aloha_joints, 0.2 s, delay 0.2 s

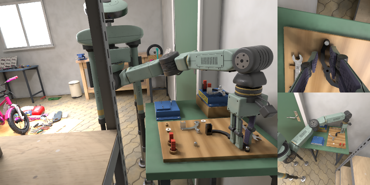R joints -58 106 99 45 72 95 13, 778 396 854, 0 0 -100, 2 -100 0, 26. Torso joints 543. Base. Camera 1189 60 1177, -95 7 -31, 10 99 -9
[-1.016, 1.851, 1.728, 0.777, 1.258, 1.660, 0.225, 0.21, 0.543, 0.000, 0.000, 0.000]

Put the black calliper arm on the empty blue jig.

[-1.018, 1.851, 1.728, 0.780, 1.258, 1.659, 0.223, 0.06, 0.543, 0.000, 0.000, 0.000]
